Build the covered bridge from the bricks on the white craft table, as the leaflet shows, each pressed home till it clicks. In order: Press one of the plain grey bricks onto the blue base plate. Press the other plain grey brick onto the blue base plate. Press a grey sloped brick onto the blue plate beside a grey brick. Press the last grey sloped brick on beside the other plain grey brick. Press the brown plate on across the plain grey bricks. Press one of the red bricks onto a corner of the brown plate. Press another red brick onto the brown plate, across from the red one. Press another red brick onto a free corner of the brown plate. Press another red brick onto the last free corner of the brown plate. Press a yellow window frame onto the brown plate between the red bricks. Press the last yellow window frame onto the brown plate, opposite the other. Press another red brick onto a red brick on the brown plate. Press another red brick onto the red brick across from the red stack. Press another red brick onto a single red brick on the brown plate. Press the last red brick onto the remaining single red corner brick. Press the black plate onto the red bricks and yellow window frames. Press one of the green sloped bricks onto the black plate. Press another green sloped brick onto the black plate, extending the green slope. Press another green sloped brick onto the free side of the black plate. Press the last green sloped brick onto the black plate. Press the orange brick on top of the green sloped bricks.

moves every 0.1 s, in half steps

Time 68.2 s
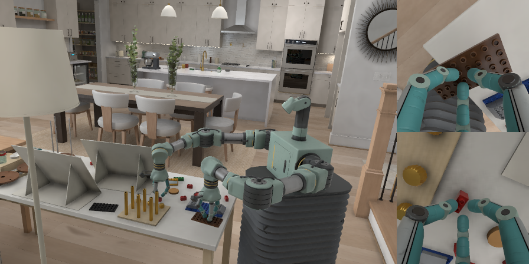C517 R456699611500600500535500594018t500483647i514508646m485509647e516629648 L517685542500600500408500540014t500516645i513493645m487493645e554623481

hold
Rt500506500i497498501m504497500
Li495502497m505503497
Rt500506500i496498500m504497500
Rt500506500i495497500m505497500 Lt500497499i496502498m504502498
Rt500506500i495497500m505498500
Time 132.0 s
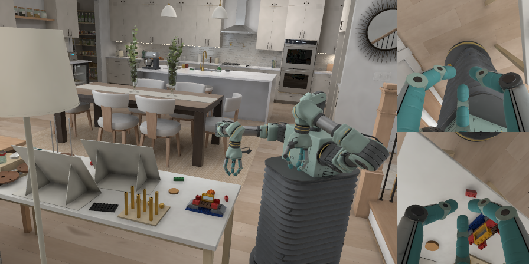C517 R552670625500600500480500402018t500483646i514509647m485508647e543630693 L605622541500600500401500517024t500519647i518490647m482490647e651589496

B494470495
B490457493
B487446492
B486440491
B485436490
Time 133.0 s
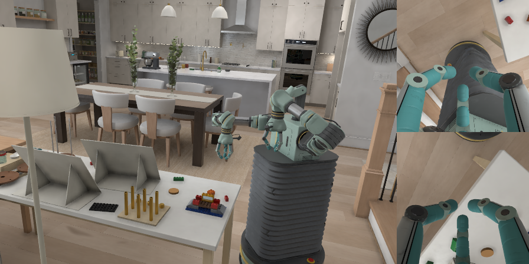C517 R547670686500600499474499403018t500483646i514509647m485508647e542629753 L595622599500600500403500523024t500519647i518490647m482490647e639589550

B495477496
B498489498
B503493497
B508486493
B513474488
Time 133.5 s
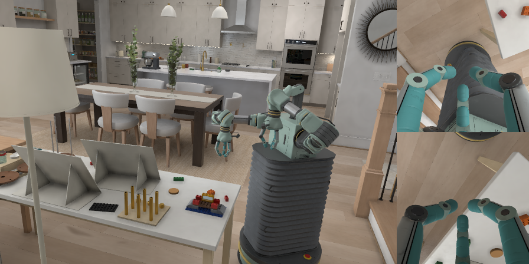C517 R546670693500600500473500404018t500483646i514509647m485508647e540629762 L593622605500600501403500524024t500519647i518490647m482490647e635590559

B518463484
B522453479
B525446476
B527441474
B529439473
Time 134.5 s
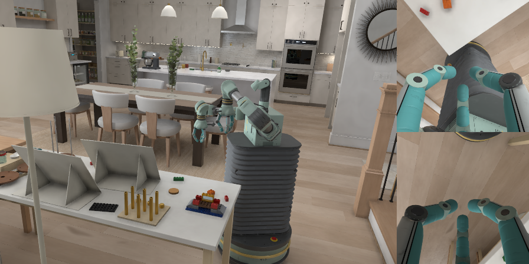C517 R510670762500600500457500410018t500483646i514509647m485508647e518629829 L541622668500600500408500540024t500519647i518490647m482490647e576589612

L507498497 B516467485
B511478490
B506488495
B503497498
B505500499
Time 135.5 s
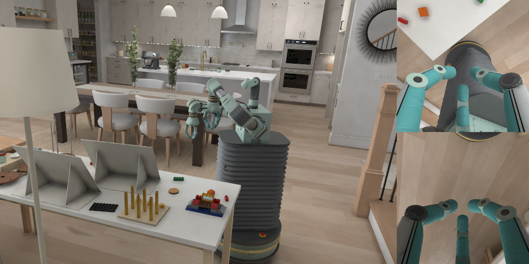C517 R496670776500600500453500412018t500483646i514509647m485508647e506630843 L523622681500600500410500544024t500519647i518490647m482490647e555590624

B538496496
B542496495
B546495494
B550495494
B553494494
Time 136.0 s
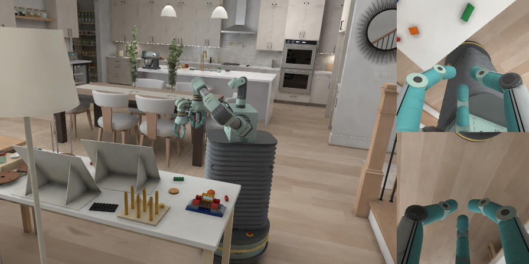C517 R474670779500600500452500412018t500483646i514509647m485508647e485630846 L500622683500600500411500545024t500519647i518490647m482490647e530590626

B556494494
B558494493
B560494493
B561494493
B562494493
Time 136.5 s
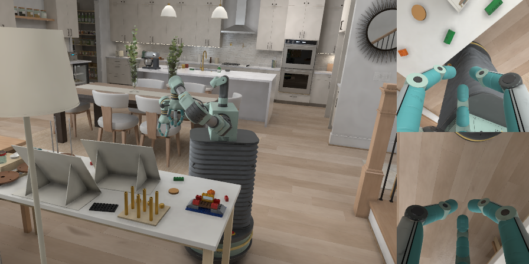C517 R448670783500600500450500413018t500483646i514509647m485508647e457630850 L471622687500600500412500547024t500519647i518490647m482490647e497590630

B563493493
B563493493
B562493493
B561494493
B559494493
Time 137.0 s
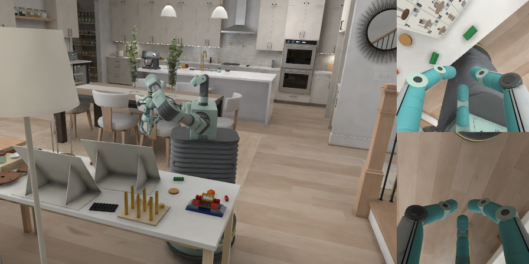C517 R413670790500600500448500415018t500483646i514509647m485508647e427629856 L433622693500600500413500550024t500519647i518490647m482490647e462589634

B557494493
B554494493
B552495494
B548495495
B544495495
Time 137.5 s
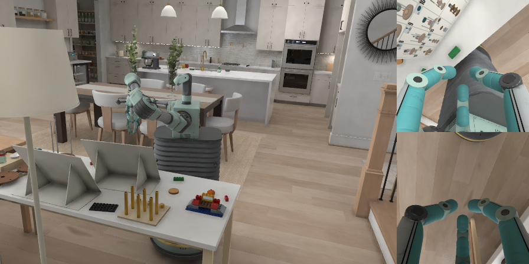C517 R386670796500600500446500416018t500483646i514509647m485508647e402629862 L404622698500600500414500552024t500519647i518490647m482490647e431589639

B540496495
B535497496
B530497497
B525497497
B520498497
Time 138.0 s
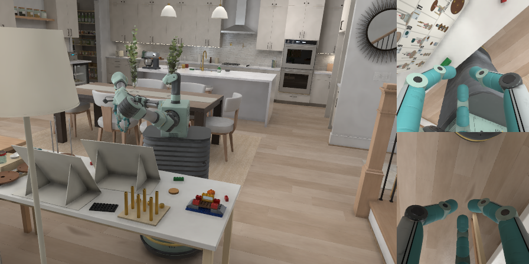C517 R370670799500600500445500417018t500483646i514509647m485508647e386629865 L387622701500600500415500553024t500519647i518490647m482490647e412589642

B515499498
B509499499
hold
hold
L501500503t500498500i498501500m501500500
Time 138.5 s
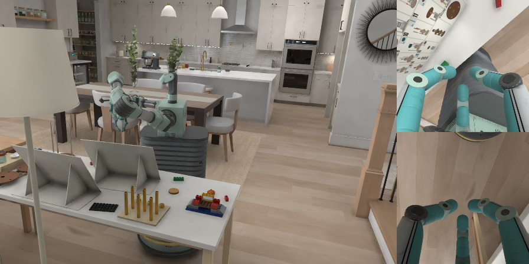C517 R365670801500600500444500417018t500483646i514509647m485508647e382629866 L382622703500600500415500553024t500519647i518490647m482490647e407589643

L472522507500496500500t500497499i496502499m503501499
L439548512500490500500t500494497i492504496m507504497
L407576518500484500500t500498499i498501499m501501499
L387596520500478500500t500497499i496502498m503502498
L376606522499472502500t500495498i494504497m506504497
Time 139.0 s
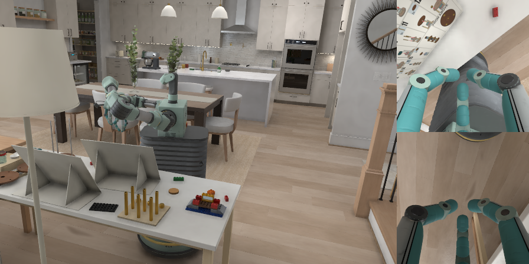C517 R365670801500600500444500417018t500483646i514509647m485508647e382630866 L372629704500600500413500549014t500515645i512493645m486492645e401594646

L370610524499468502500t500493497i492505496m508505496
L368612524499464502500t500504502i505497503m497498503
L368612524499462502500
L366614523501462503500
L366614523501462503500
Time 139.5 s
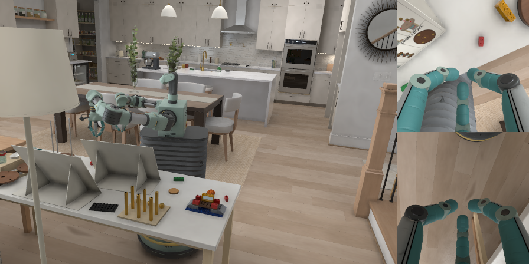C517 R365670801500600500444500417018t500483646i514509647m485508647e382629866 L344653709501600500403501526016t500516646i514492646m486492646e387605655

L369614523501464503500
L369614523499466502500
L374612521499470502500
L384608520499474502500
L410596517501480503500
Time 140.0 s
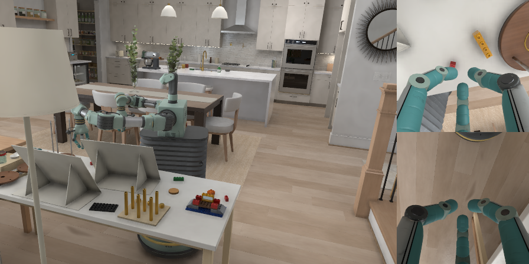C517 R365670801500600500444500417018t500483646i514509647m485508647e382629866 L321673713501600500400501506018t500517647i515491647m486491647e374618670

L439580512
L465552507
hold
hold
L502500501499500502500
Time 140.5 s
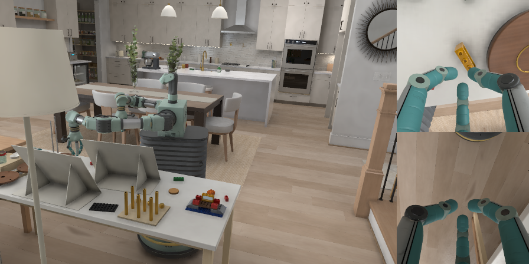C517 R365670801500600500444500417018t500483646i514509647m485508647e382629866 L311686715500600500400500499018t500517647i515491647m486491647e370625676

hold
hold
L500514500
L500530500500502500500
L500542500
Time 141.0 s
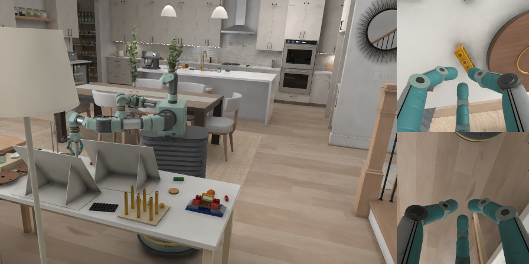C517 R365670801500600500444500417018t500483646i514509647m485508647e382629866 L311688715500600500400500499018t500517647i515491647m486491647e370626677

L502540501
L502528501
hold
L503502499
hold
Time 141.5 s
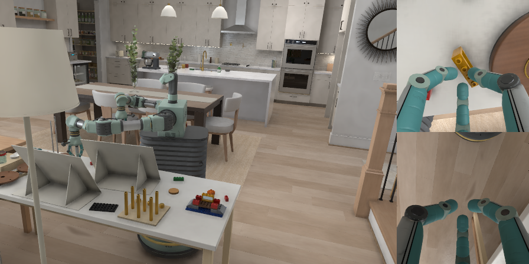C517 R365670801500600500444500417018t500483646i514509647m485508647e382629866 L310694715500600500400500500018t500517647i515491647m486491647e370629677

hold
hold
hold
L500496500
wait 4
L504498500t500495500i495503500m504503500
hold
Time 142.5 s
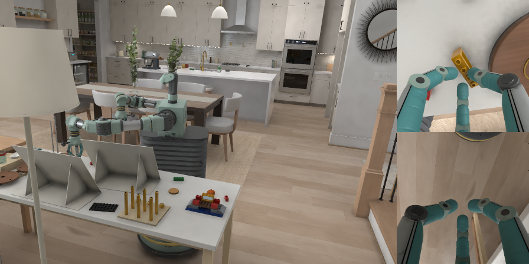C517 R365670801500600500444500417018t500483646i514509647m485508647e382629866 L310694715500600500400500500016t500516647i514492647m486492647e370629677

Lt500495500i495503500m505503500
L504498500t500495500i495503500m505503500
Lt500495500i495503500m505503500
Lt500495500i495503500m505503500
L503498499t500498500i498501499m502501499
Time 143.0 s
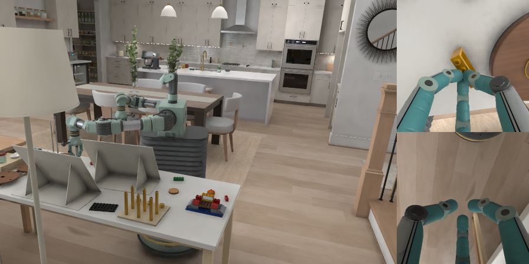C517 R365670801500600500444500417018t500483646i514509647m485508647e382629866 L310694715500600500400500500001t500508647i507496648m492496648e370629677

Lt500495497i493504496m507504496
Lt500491495i489507493m511507493
R500494504500496500500 L503496499t500490495i488507493m512507493
R494480525500482500500 L506474501
R484460549500462500500 L512444500
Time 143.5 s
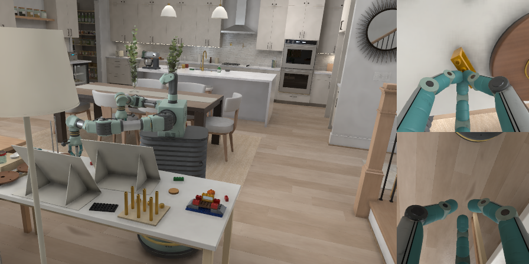C517 R365670802500600500446500416018t500483646i514509647m485508647e382629867 L311694714500600500400500500000t500507647i506496647m494496647e370629677

R476444570500438500500 L528404496t500493497i491506495m509506495
R473436582500420500500 L546374493
R473434582500410500500 L566358489
R474436580500406500500 L576350488
R475440576500404500500 L582348485t500492496m510506494
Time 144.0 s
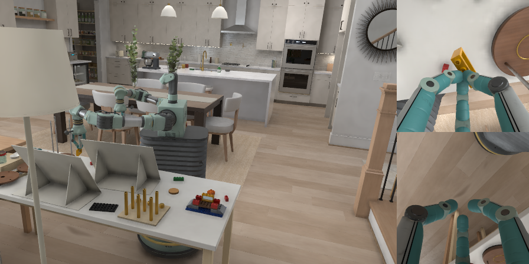C517 R359659816500600500492500400018t500483646i514509647m485508647e390616877 L319672713499600500400499500000t500507647i506496647m494496647e375616669

R474442573500402500500 L584346486t500491495i489507493m511507493
R474442573500402500500 L587346485i488508492m512508492
R476440574500402500500 L587346485t500490495
R473438578499402502500 L587348485
R473436582501404503500 L586352487
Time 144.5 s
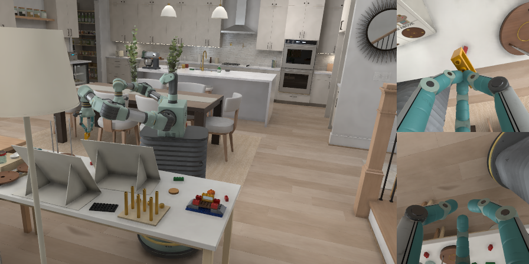C517 R354648830501600500554499416018t500483646i514509647m485508647e398604883 L335642711499600500400499500000t500507647i506496647m494496647e384598662

R473436582501414503500 L577366489
R475440576502430501500 L566386491e537438497
R483456555500452500500 L545422492t500491495i490507493m511507493
Lt500493496i491506494m509506494
hold
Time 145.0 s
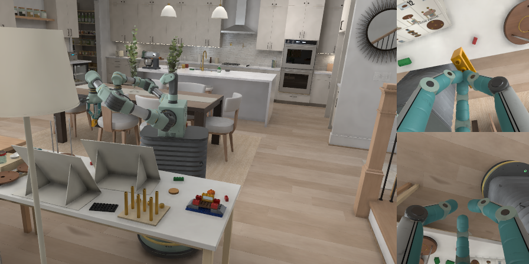C517 R349638843500600499584499447018t500483646i514509647m485508647e404596885 L346622709500600500400500500000t500507647i506496647m494496647e391587660

hold
hold
R503496499
hold
B500499507
B499498518
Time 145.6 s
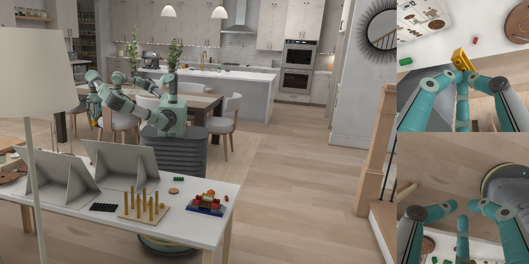C517 R349638843500600499586500448018t500483646i514509647m485508647e404596885 L347622708500600500400500499000t500507647i506496647m494496647e392586660

B498496532
B497495544
B496494556
B495493565
B495492572
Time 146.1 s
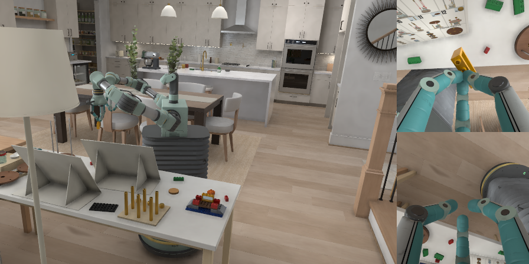C517 R339638825500600499593500463018t500483646i514509647m485508647e386596875 L359622691500600500402500483000t500507647i506496647m494496647e413586651

B495492576
B494491579
L502498501 B494491579
B494491577
B495492572
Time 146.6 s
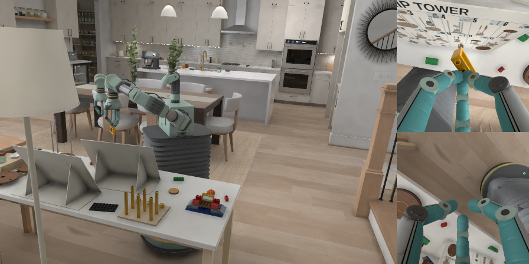C517 R331638792500600500600500491018t500483646i514509647m485508647e362596853 L387622669500600500410500456000t500507647i506496647m494496647e449586645

B496493565
B496494556
B497495545
B498496533
B499498519
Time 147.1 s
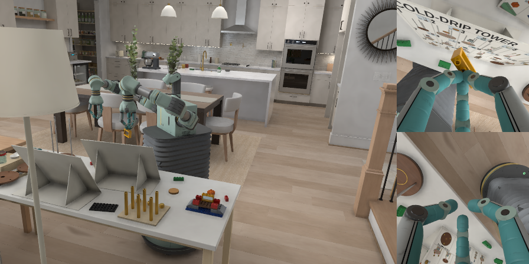C517 R330638768500600500600500509018t500483646i514509647m485508647e349596834 L409622658500600500420500440000t500507647i506496647m494496647e474586646

B499500509
B501501510
B504502521
B507502536
B509503549
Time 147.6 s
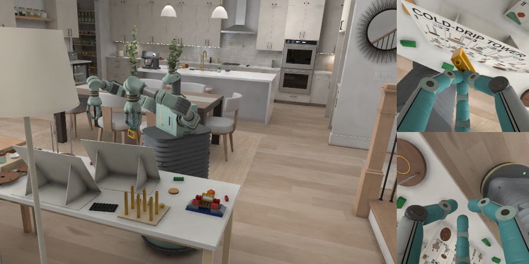C517 R330638758500600499599500516018t500483646i514509647m485508647e345596824 L416622654500600500424500435000t500507647i506496647m494496647e482586646

B511504560
B512506568
B513506574
B514506578
B514506580
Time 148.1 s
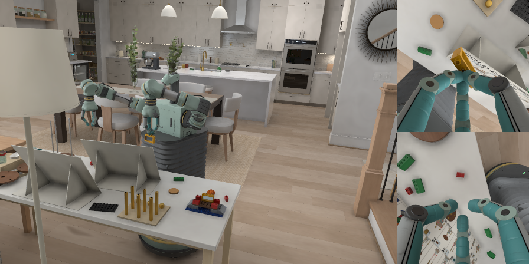C517 R336638717500600500592500540018t500483646i514509647m485508647e334596786 L445622637500600500443500418000t500507647i506496647m494496647e510586646

B514506578
B513506574
B512505568
B510504560
B509503549
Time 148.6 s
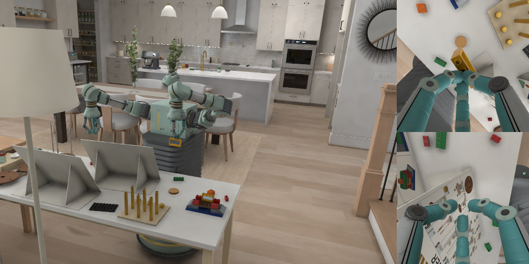C517 R352638678500600500578500562018t500483646i514509647m485508647e333596744 L478622629500600500465500406000t500507647i506496647m494496647e539586654

B507503537
B504502524
hold
hold
hold
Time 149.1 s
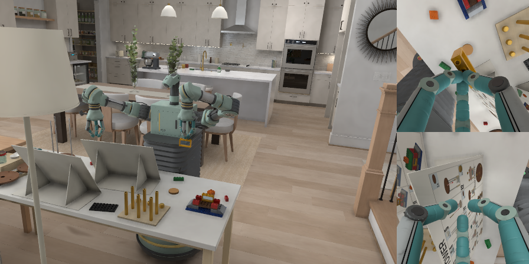C517 R359638668500600500574500568018t500483646i514509647m485508647e334596732 L488622628500600500473500404000t500507647i506496647m494496647e547586658

hold
hold
hold
hold
hold
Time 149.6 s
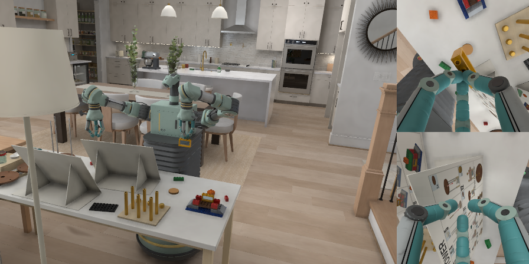C517 R359638668501600500574500568018t500483646i514509647m485508647e334596732 L488622628500600500472500404000t500507647i506496647m494496647e547586658

hold
R466498498500492500500
R430502495500482500500
R390516491500466500500
R370534490499454502500
R369568492499448502500
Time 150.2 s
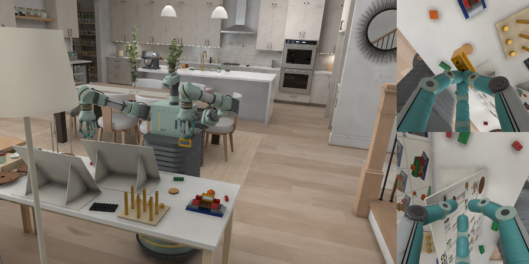C517 R346640666501600500563500577018t500483646i514509647m485508647e333596734 L488622628500600500472500404000t500507647i506496647m494496647e547586658

R382596493499448502500
R400622495500458500500
R413636496499472502500
R423644495499484502500
R429646497
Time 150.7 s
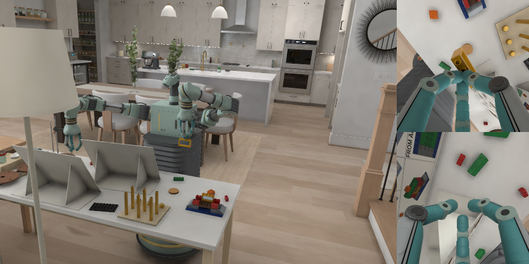C517 R325662665501600500542500591018t500483646i514509647m485508647e329608735 L488622628500600500473500404000t500507647i506496647m494496647e547586658

R437642496
R443634498
R458614500
R474588500
R487556502
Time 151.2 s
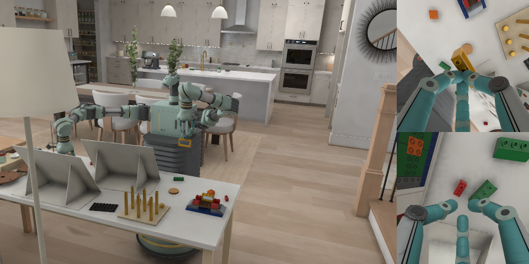C517 R315686664500600500540500591018t500483646i514509647m485508647e328622733 L487622628500600500472500404000t500507647i506496647m494496647e547586658

hold
hold
hold
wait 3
R504496500
hold
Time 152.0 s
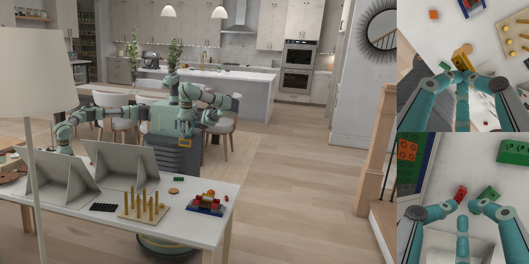C517 R314691664500600500540500591018t500483646i514509647m485508647e328624733 L488622628500600500473500404000t500507647i506496647m494496647e547586658

hold
hold
hold
R503512502
R503530502
R503540502
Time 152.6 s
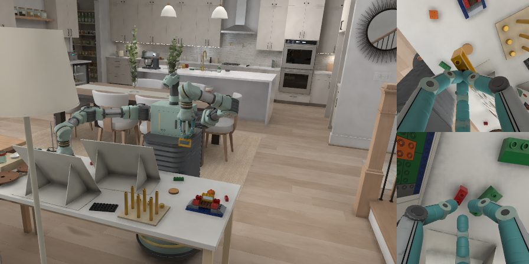C517 R314694664500600500540500592018t500483646i514509647m485508647e328625733 L488622628500600500472500404000t500507647i506496647m494496647e547586658

R503540502
R502526501
hold
hold
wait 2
R501498503t500505500i495497500m505498500
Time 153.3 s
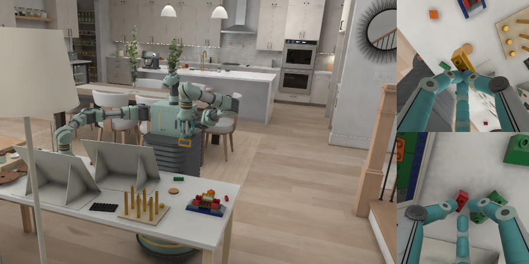C517 R314698664500600500540500591018t500483646i514509647m485508647e328628733 L488622628500600500472500404000t500507647i506496647m494496647e547586658

hold
Rt500505500i495497500m505498500
R501498503t500505500i495497500m505497500
Rt500505500i495497500m505497500
Rt500505500i495497500m505497500
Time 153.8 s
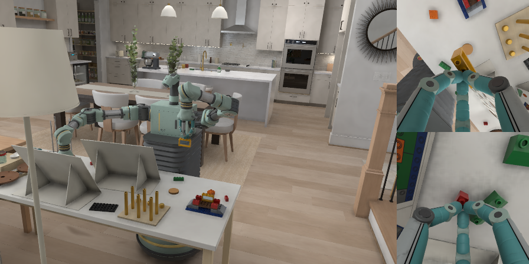C517 R314699664500600500540500591002t500491647i508505647m492505647e328628733 L488622628500600500472500404000t500507647i506496647m494496647e547586658

Rt500505500m504497499
Rt500503498i495497497m505497497
Rt500507496i490494494m510494494
R502496501t500510495i486492491m514492492 L504502498
R502482501t500509496i488493493m512493493 L515522483
R502464501 L529548464
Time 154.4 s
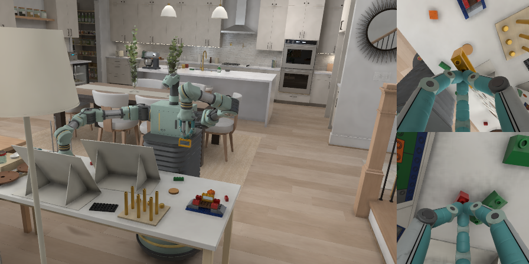C517 R314698664500600500540500591000t500492647i506504647m494504647e328627733 L488622627500600500472500404000t500507647i506496647m494496647e547587658

R502438501 L546578441500502500500
R503418502t500509495i488492492 L558598425
R503412502m512492492 L565610418
R503418502t500510495i487492492 L570616414500502500500
R502442504m513492492 L568618413
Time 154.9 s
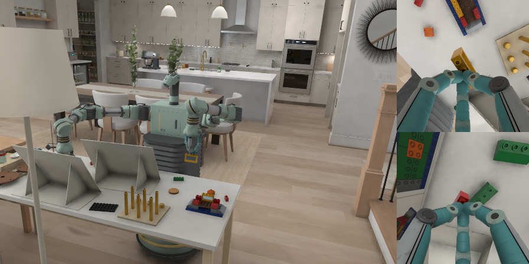C517 R314685664500600499540501592000t500492647i506504647m494504647e328621734 L498640614500600500472500404000t500507647i506496647m494496647e553598655

L568618413498504499500
R501484503 L567618414
L567618414497504501500t500492496i490507494m510506494
L562614418t500491495i489507493m511507493
L557608427t500490495i488508492m512508492
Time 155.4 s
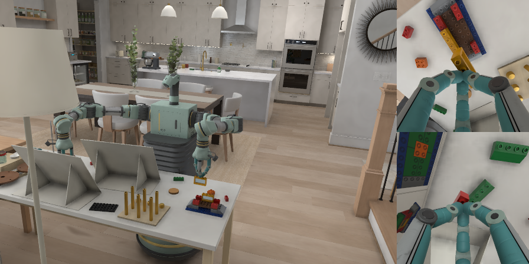C517 R314681664500600500540500591000t500492647i506504648m494504647e328619734 L510664596500600500469500405000t500507647i506496647m494496647e554611652

L543592445
L529574464
L516548482
L509526494t500493497i491506495m509506495
L503510499
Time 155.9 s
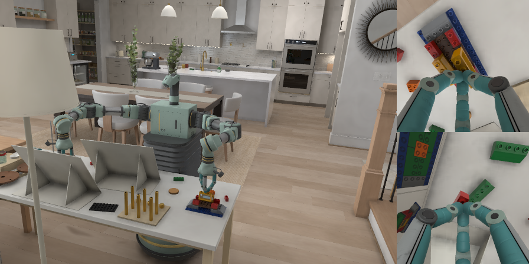C517 R314681664500600500540500591000t500492647i506504648m494504647e328618734 L516678589500600500469500405000t500507647i506496647m494496647e552618650

hold
Lt500492496
R502498501 L501498503
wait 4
L502498504
hold
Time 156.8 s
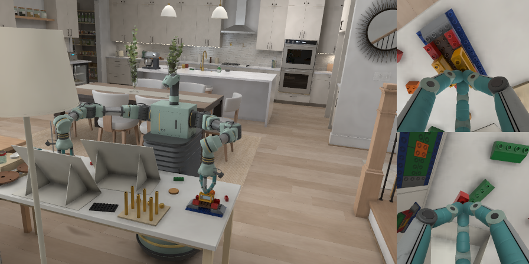C517 R314681664500600500540500591000t500492647i506504648m494504647e328619734 L516679589500600500469500405000t500507647i506496647m494496647e552619650

hold
hold
L499496502507502497500
L500496500510502495500
L498494499510502495500
hold
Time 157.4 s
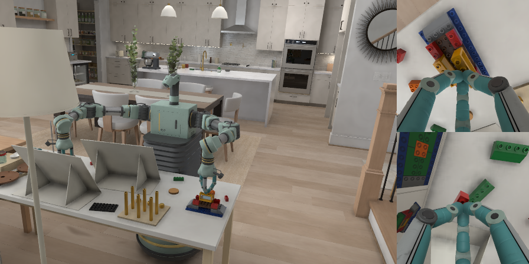C517 R314681664500600500540500591000t500492647i506504648m494504647e328619734 L516679589502600504468504405000t500507647i506496647m494496647e549618649

hold
hold
hold
hold
L502500501502500504500
L506504499505500510500
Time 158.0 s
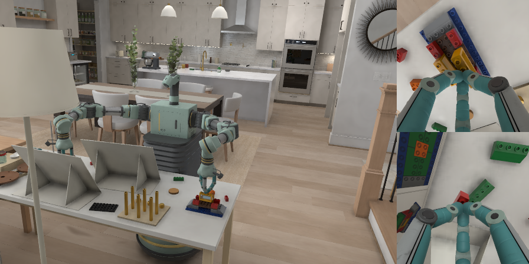C517 R314681664500600500540500591000t500492647i506504648m494504647e328619734 L516678588502600505468506405000t500507647i506496647m494496647e548618649

L506508499
L504510500
L503510502
L502508504
L503506502
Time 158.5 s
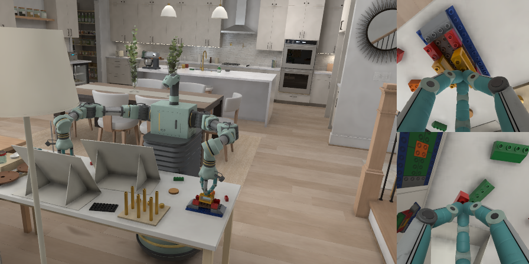C517 R314681664500600500540500591000t500492647i506504648m494504647e328619734 L517681588498600507468506405000t500507647i506496647m494496647e548620648

L503504502
hold
L502502501
L499504502498500496500
L498508503497500493500
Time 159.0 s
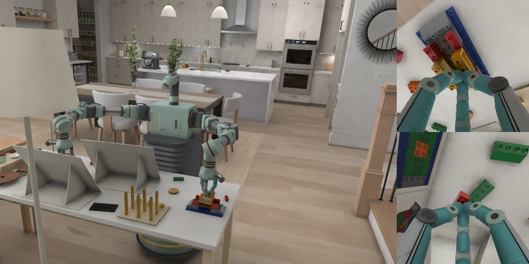C517 R314681664500600500540500591000t500492647i506504648m494504647e328619734 L517682588499600507468506405000t500507647i506496647m494496647e548620648

L495512504498500492500
L495512504498500492500
L495512504
L497510505499500494500
L500508504
